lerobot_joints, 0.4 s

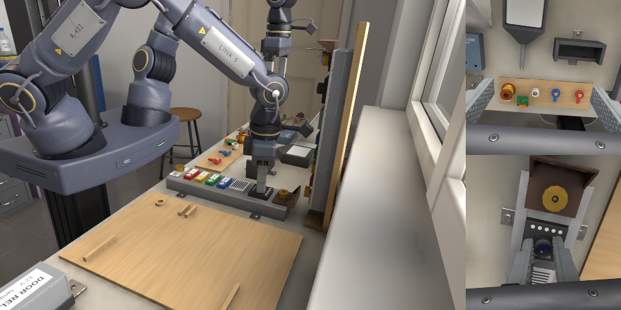R joints -22 59 -2 79 -22 52 18, 528 -16 809, 0 0 -100, 30 -95 0, 21. L joints -10 19 -8 92 -19 71 10, 461 245 1003, 0 0 -100, 0 -100 0, 110. Torso joints 472. Base. Camera 721 -601 1149, -38 83 -40, 90 43 3
{"right_j1.pos": -21.8, "right_j2.pos": 58.5, "right_j3.pos": -1.7, "right_j4.pos": 79.0, "right_j5.pos": -21.9, "right_j6.pos": 51.8, "right_j7.pos": 18.1, "right_grip.pos": 19, "left_j1.pos": -10.2, "left_j2.pos": 18.9, "left_j3.pos": -7.5, "left_j4.pos": 92.4, "left_j5.pos": -18.7, "left_j6.pos": 70.9, "left_j7.pos": 9.5, "left_grip.pos": 100, "t1.pos": 471.9, "forward.pos": 0.0, "left.pos": 0.0, "turn_left.pos": 0.0}

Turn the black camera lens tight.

{"right_j1.pos": -28.9, "right_j2.pos": 59.4, "right_j3.pos": -13.6, "right_j4.pos": 79.0, "right_j5.pos": -8.9, "right_j6.pos": 49.9, "right_j7.pos": 60.3, "right_grip.pos": 14, "left_j1.pos": -10.2, "left_j2.pos": 19.0, "left_j3.pos": -7.5, "left_j4.pos": 92.4, "left_j5.pos": -18.7, "left_j6.pos": 70.9, "left_j7.pos": 9.5, "left_grip.pos": 100, "t1.pos": 471.8, "forward.pos": 0.0, "left.pos": 0.1, "turn_left.pos": 0.0}
